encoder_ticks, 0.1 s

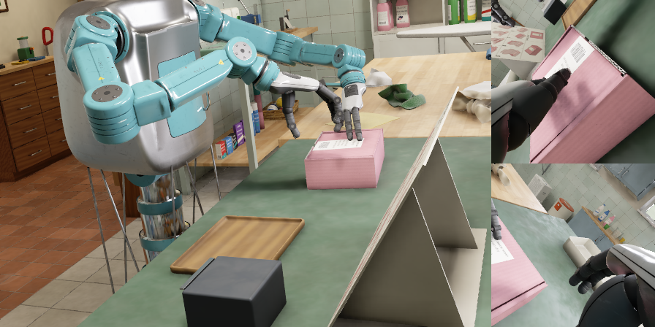R joints 59 50 -57 118 43 -60 38, 523 -158 167, 22 11 -97, 87 43 24, 73, tips 15 3 125, 21 91 126, 4 91 125. L joints 61 37 -64 83 86 -54 -50, 540 135 51, 16 -4 -99, -20 98 -7, 30, tips 56 -104 74, 27 -144 96, 4 -154 101. Torso joints 350. Base. Camera 933 -1423 501, -40 87 -29, 92 38 -13
2720,2622,1397,3391,2533,1363,2475,73,15,3,125,21,91,126,4,91,125,2738,2473,1318,2990,3030,1438,1482,30,56,-104,74,27,-144,96,4,-154,101,350,0,0,2048

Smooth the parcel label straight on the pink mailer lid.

2720,2622,1397,3392,2533,1362,2475,73,15,4,125,21,90,125,4,91,125,2763,2482,1299,3006,3030,1432,1506,30,56,-104,74,27,-145,96,4,-153,102,350,0,0,2048
